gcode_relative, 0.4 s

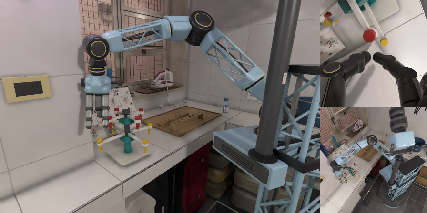R 351 701 258, 20 0 -98, -97 16 -20, 2, tips 0 -17 176, 30 125 157, 0 8 178, -30 119 162. Base. Camera -460 728 503, 90 -34 -27, -35 -94 1

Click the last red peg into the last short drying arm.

G91 G1 X2.3 Y7.7 Z-64.1 A-1.8 B0.1 C7.8 S0.0
M100 (thumb) 0.0 5.1 0.1
